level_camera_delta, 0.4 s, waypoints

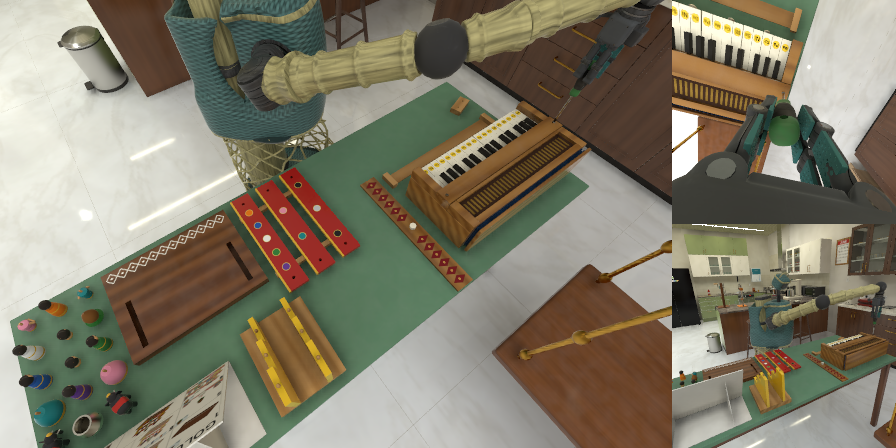R 682 573 793, 1 100 0, 82 0 58, 30. Base. Camera 890, -1 87 49, 100 1 0

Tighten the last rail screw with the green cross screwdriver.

R503505502500547500470 B500500500
